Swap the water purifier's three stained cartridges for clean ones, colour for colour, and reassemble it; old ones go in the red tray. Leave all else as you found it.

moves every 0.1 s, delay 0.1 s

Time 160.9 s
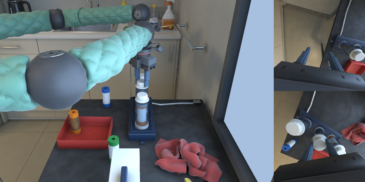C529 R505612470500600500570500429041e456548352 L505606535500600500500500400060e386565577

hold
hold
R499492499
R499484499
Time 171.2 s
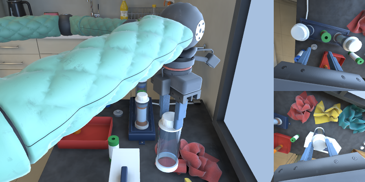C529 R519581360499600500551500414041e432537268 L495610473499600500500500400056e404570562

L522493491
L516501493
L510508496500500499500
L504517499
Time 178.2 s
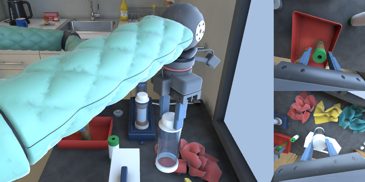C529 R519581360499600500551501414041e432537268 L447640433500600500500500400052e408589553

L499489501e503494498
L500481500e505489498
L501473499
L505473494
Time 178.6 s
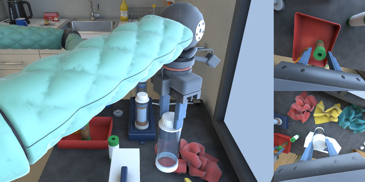C529 R519581360499600500551501414041e432537268 L448636433501600500500500400052e409586553

L513480489
L522488482
L530495474
L536498468
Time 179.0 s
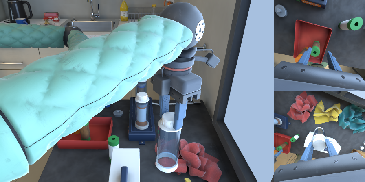C529 R519580360499600500551501414041e432537268 L453628429500600500500500400052e414582548

L539499466
L537499468500500500503
L534499472e522498463
L526499478
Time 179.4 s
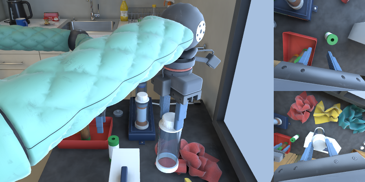C529 R519581359499600500552501414041e432537268 L470628414499600500500500400052e425583531

L517498486
L509498493
hold
hold
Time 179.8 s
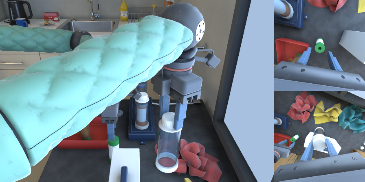C529 R519581360499600500552501414041e432537268 L479628406499600500500500400055e430581523

hold
hold
L500505501
L500512501
L499520501
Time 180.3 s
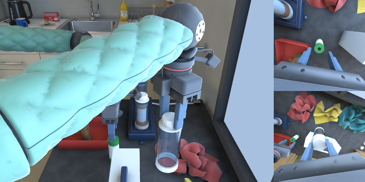C529 R519581359499600500551501414041e432537268 L479629406500600500500500400055e430582523

L499525501
L499522501500500499500
L499514500
L499507500
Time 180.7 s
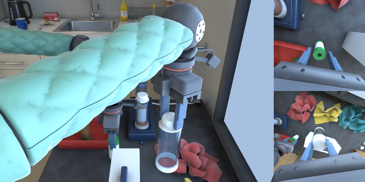C529 R519581359499600500551501414041e432537268 L479638406500600500500500400055e429587522

L499501501
hold
L499498501500500500478
hold
hold
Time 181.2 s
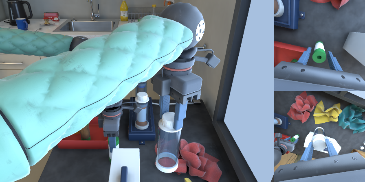C529 R519581359499600500551501414041e432537268 L479641406501600500500500400055e429588522

hold
L499497501
L498492501500500500492
L498486503
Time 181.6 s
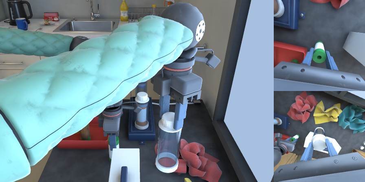C529 R519581359499600500551501414041e432537268 L479640406500600500500500400038e429588522

L495476508e500489506
L490468516e497485513
L486467526e491487522
L483473535e485489530
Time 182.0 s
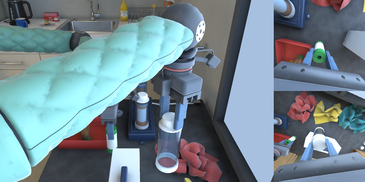C529 R519581359499600500552501414041e432537268 L477630411501600500500500400037e428583526

L484483543
L487490549
L492494552
L499495552
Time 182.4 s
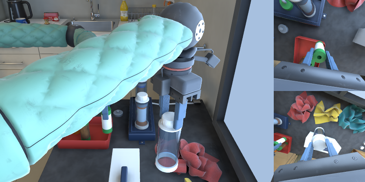C529 R519580360499600500551501414041e432537268 L471623431501600500500500400037e419579543

L509495551
L517495547500500500500e482494521
L526495543
L533494540
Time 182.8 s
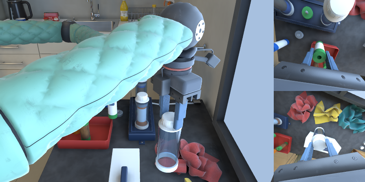C529 R519580360499600500551501414041e431537268 L477622452500600500499500400037e408577556

L538495533
L542495527
L542497520e514498486
L538499515e515497485
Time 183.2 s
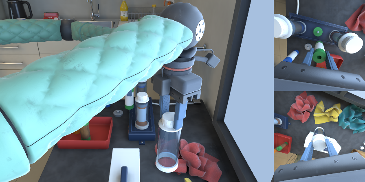C529 R519581360499600500551500414041e432537268 L494620466500600500499500400037e406575558

L527500510
L516501505
hold
L500499500
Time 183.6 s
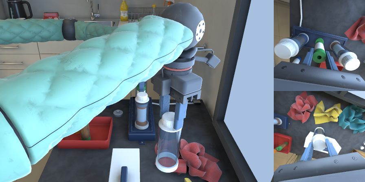C529 R519581360499600500552501414041e432537268 L505621470500600500500500400037e410574555

hold
hold
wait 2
L499503500
L499507499
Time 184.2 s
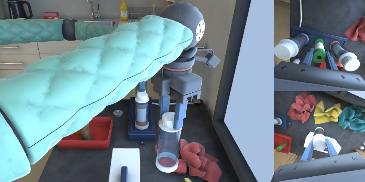C529 R519581360499600500551501414041e431537268 L505622470500600500499500400037e410574554

L499511499
L499513500
L499512500
L499509500
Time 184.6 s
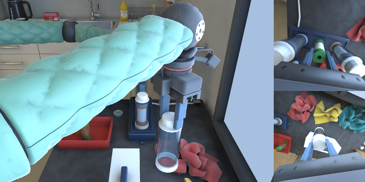C529 R519581360499600500551501414041e431537268 L505627469500600500499500400037e410576554

hold
hold
L499500500500500501515
hold
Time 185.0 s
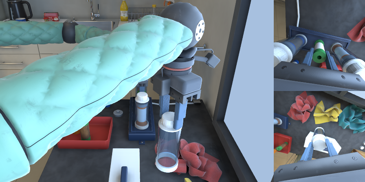C529 R519580360499600500551501414041e431537268 L505629469500600500499500400037e410578554

hold
L499498500
L499497500
L499492500
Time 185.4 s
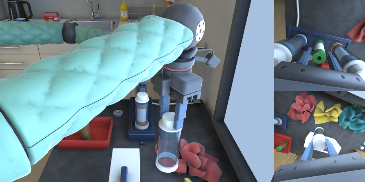C529 R519581360499600500551501414041e432537268 L505629469500600500499500400053e410578554

L499486500
L499476500
L499467500e506486496
L498463501
